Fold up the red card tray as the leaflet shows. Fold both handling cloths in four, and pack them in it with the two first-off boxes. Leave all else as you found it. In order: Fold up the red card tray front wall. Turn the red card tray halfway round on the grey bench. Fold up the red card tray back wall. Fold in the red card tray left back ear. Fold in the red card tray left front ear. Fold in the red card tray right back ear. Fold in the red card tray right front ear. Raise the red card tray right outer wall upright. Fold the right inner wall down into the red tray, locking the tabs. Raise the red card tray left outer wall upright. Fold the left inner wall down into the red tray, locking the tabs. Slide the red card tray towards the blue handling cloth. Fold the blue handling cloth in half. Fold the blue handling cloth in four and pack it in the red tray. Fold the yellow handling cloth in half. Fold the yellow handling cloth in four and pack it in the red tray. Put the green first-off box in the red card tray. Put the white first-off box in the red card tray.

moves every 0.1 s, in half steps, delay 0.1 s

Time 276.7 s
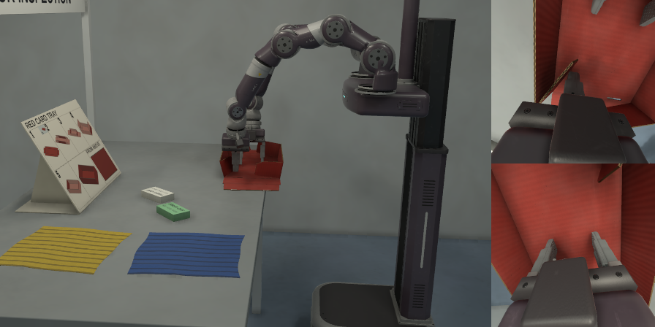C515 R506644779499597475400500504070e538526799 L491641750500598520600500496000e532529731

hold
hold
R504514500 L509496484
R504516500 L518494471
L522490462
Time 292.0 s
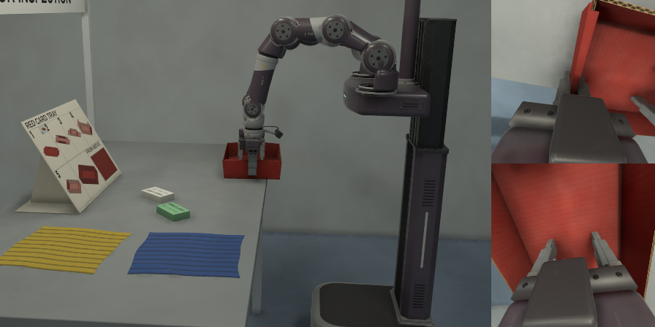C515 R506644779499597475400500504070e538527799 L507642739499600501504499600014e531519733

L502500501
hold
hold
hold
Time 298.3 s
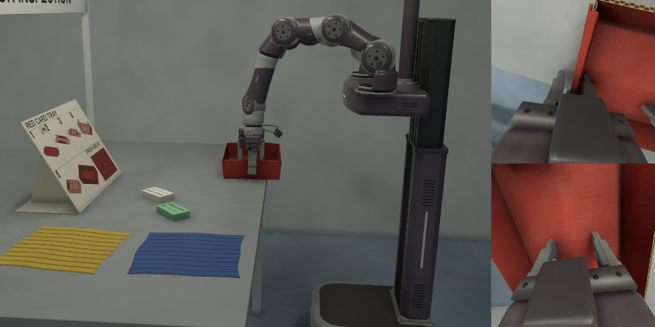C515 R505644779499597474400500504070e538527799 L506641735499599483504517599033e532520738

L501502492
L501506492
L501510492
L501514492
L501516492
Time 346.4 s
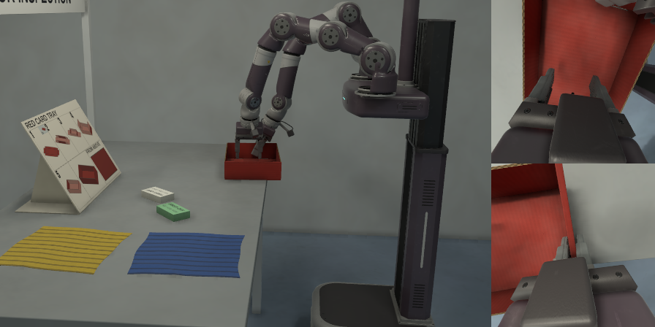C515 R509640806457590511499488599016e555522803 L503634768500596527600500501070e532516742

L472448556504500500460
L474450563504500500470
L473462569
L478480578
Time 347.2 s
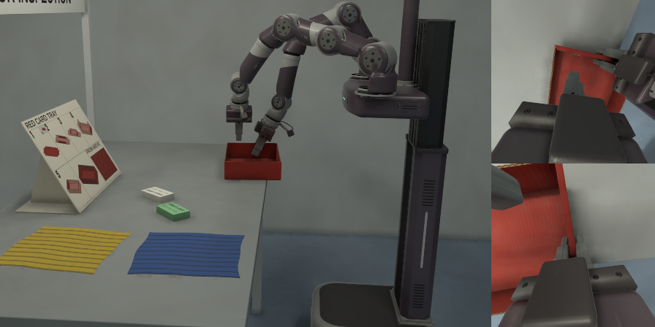C515 R509640806457590511499488599016e555522802 L494623795500595530600500501000e536518754

L491500544
L495500520
hold
hold
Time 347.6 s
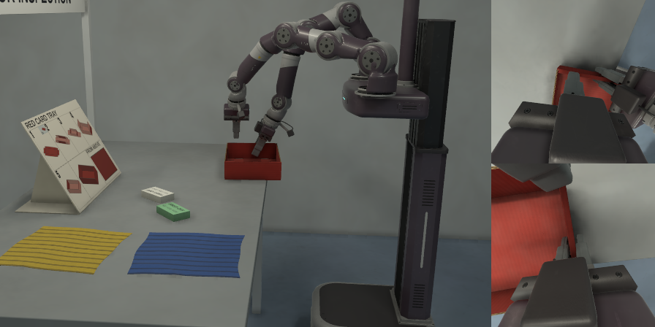C515 R509640806458590511499488599016e555522802 L491623804500595531600500501000e537524758

hold
R504506502509500500500 L500512496
R505504502511500501500 L499524493
L499526493
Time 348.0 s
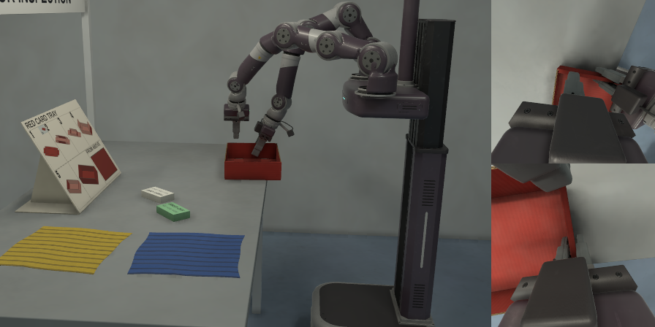C515 R509640806458590511499487599016e555522802 L491624804499595531600500501000e537524758

L500520496500500500500
R504504502509500500500 L503516497
L503512499
L500510500
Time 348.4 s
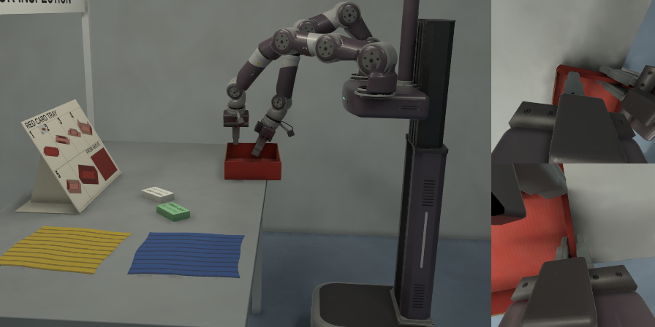C515 R509640806458590512499487599016e555522802 L491629803500595531600500501000e536529758

R504504502 L500514500
L501516498
L501518498
hold
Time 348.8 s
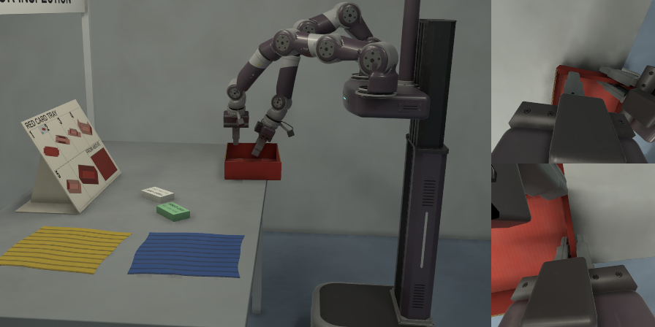C515 R509640806457590512499486599016e555523802 L491630803500595532600500501000e535529758

hold
hold
hold
hold
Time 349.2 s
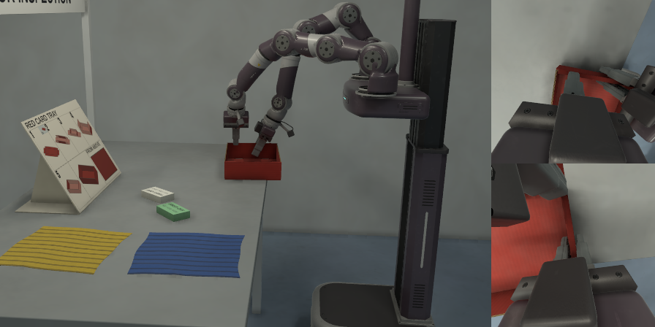C515 R509640806457590512499486599016e555523802 L491630803500595532600500501000e535530757

hold
hold
L501520498
L501524498
hold
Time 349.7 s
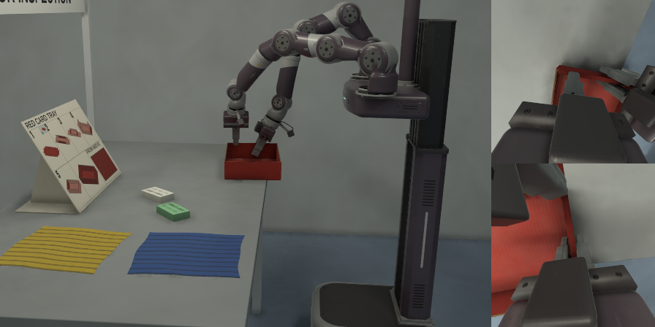C515 R509640806457590512499486599016e555523802 L491630803500595532600500501000e535530757

L501526498
hold
hold
hold
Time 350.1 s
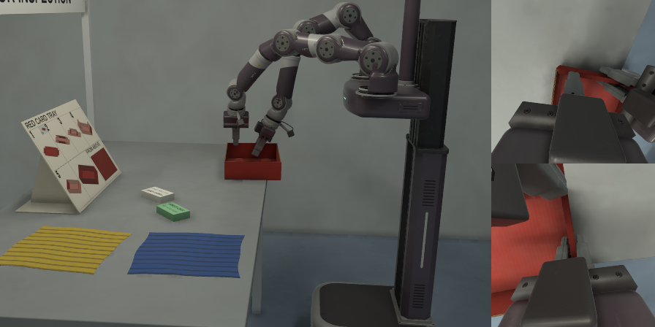C515 R509640806457590513499486599017e554523802 L491630803500595533600500501000e535530757

R504504502507500499505
hold
hold
L500526500
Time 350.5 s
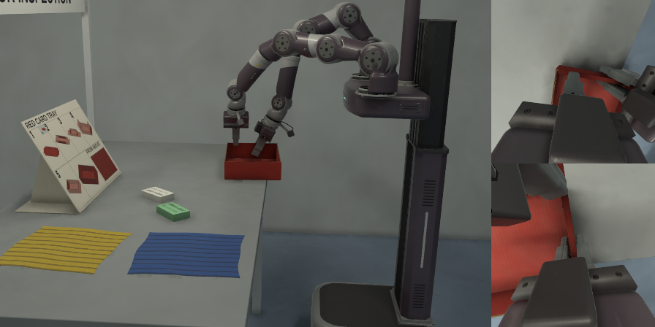C515 R509640806457589513499485599017e554523802 L491630803500595533600500501000e535530757

hold
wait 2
R502502501503500499511
R502500501498500499500
R498496499
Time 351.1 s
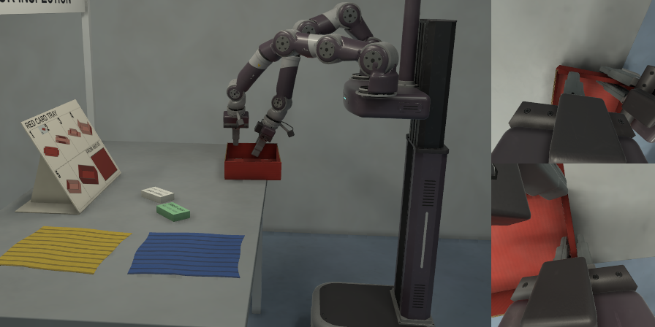C515 R509641806458590513499486599028e554523802 L491630803500595533600500501000e535530757

hold
hold
hold
hold
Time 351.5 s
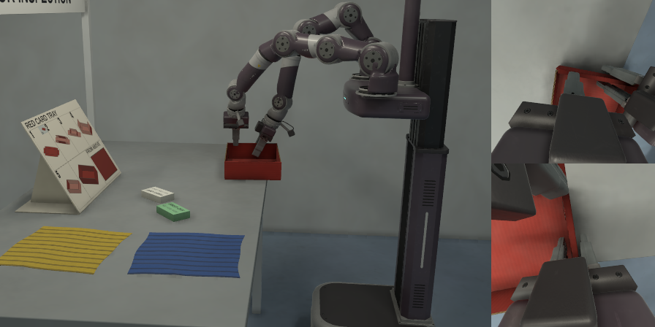C515 R509640806457590512499486599028e555522802 L491630803500595533600500501000e535530757

hold
hold
R497502501
R495504502
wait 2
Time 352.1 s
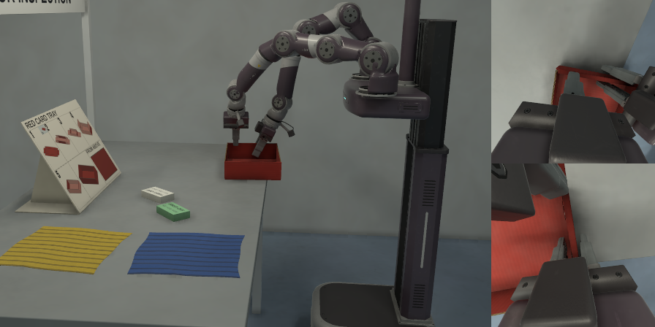C515 R509640806457590512499486599028e554523802 L491630803500595533600500501000e535530757

R497500501
hold
L501520498
L501506498
L502486496
L504466491
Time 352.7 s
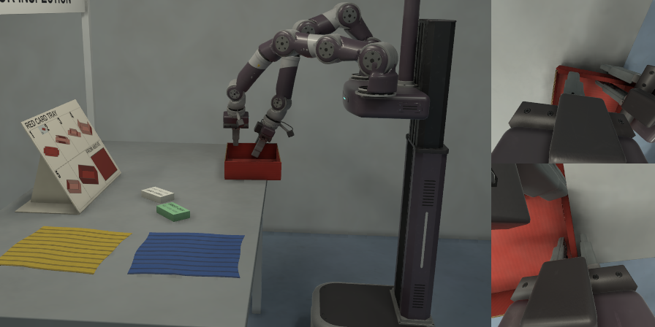C515 R509641806458590512499486599028e554523802 L491630803500595532600499501000e535530758

L507450484496500500500
L511446470493500501500
L514452460493500501500
L510468469
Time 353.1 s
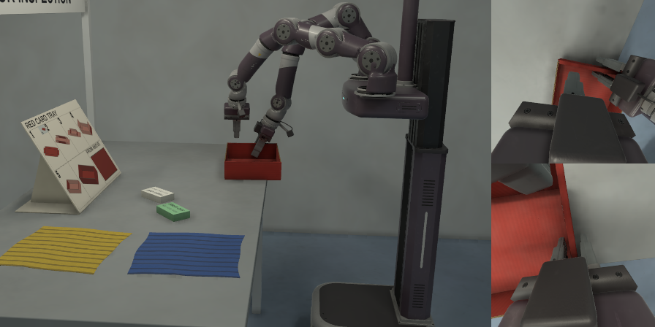C515 R509640806458590512499486599028e555522802 L492620799499596529600500501000e537520756

hold
hold
L503500499498500499500
hold
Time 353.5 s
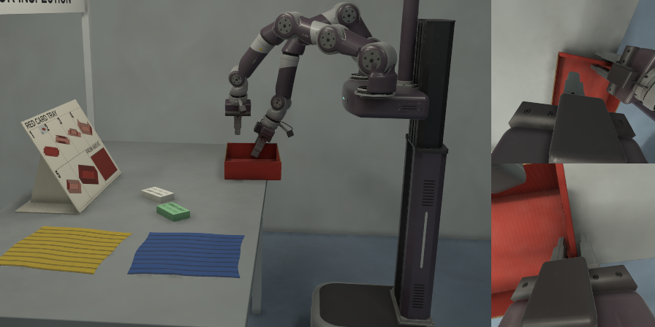C515 R508641806458590512499486599028e555523802 L493618796500596528600500501000e537515755

hold
L511488472496502500540
L519480443491504500540
L526480428489504499540
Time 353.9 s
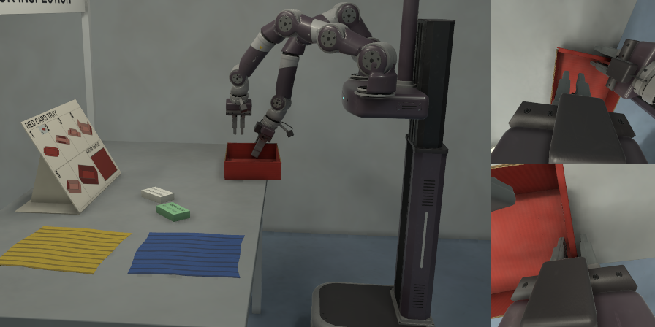C515 R508641806458590512499486599028e555523802 L494616792500597525600500500031e538513754

L531488426488506501500
L532490425487506500500
L530492424487506500500
L530492426487506500500
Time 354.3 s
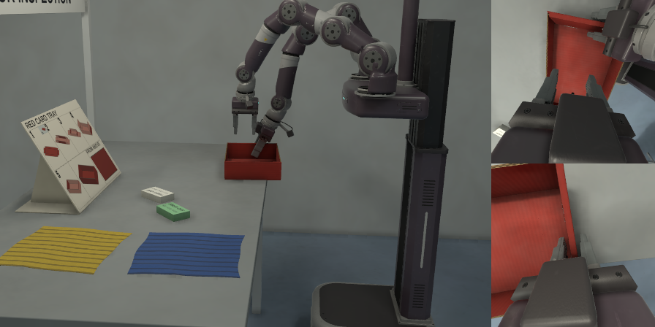C515 R509641806458590512499486599028e555523802 L500614777500599517600501496056e539504748

L531492426487506499500
L528490429487506499500
L527492431488506501500
L527492435488504501500
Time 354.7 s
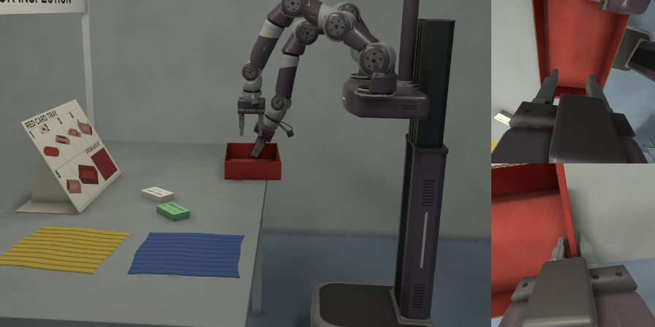C515 R508641806458590512499486599028e555523802 L506612762500600509600500491056e541497743

L525492441489504499500
L522492446489504499500
L519494454491504500500
L512496473
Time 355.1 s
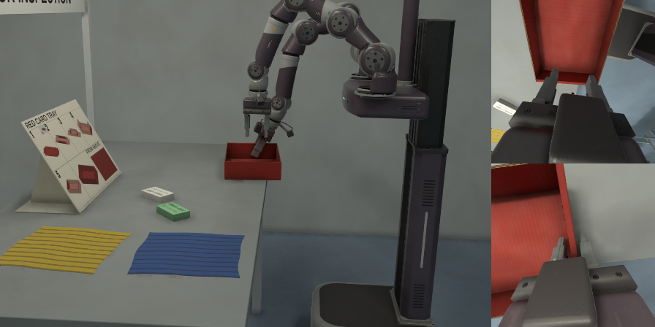C515 R508641806458590512499486599028e555523802 L511611750500600502599500488056e543493738

L507498490
hold
hold
hold
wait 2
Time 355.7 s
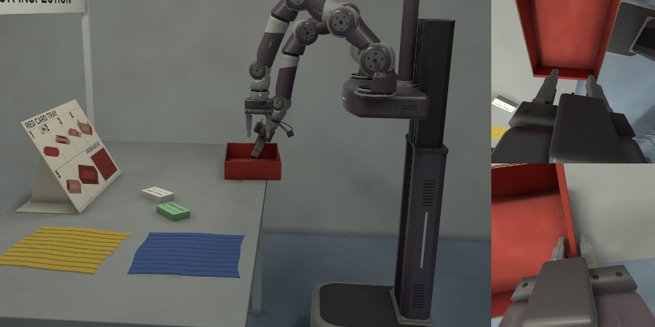C515 R508641806458590512499486599028e554523802 L512611748500600501599500488056e543492737

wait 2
R502492496491500500492
R501484494482500501500
R501482494480500500500
R502482495482500501500
